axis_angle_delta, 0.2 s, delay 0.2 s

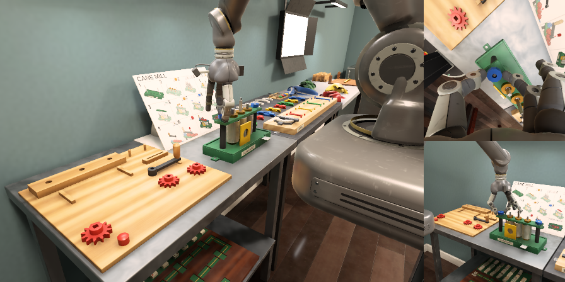R 535 -148 159, 1 -2 -100, 81 -58 2, 32, tips 0 -29 176, 30 94 176, 0 27 178, -30 108 170. Base. Camera 26 496 384, 61 -70 -37, -75 -66 0

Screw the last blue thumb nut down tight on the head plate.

position: -0.1 0.0 0.0; rotation: 0.00 0.01 1.00 47.2; gripper: 3.6; thumb: 0.0 -0.2 0.0; index: 0.0 2.0 -1.0; middle: 0.0 0.1 0.0; ring: 0.0 1.0 -0.7
base: 0.0 0.0 0.0
